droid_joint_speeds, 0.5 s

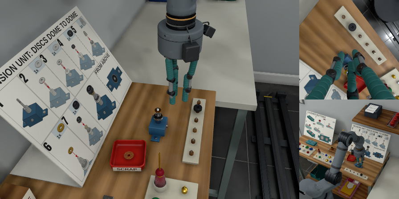R joints 26 -23 32 107 -12 47 -105, 565 -87 98, 1 0 -100, -100 0 -1, 25. Torso joints 796. Camera 493 448 529, 21 -74 -63, -97 -23 -4

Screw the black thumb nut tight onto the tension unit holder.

[0.21, -0.03, 0.11, 0.45, 0.18, -0.66, 0.00, 0.73, 0.000]
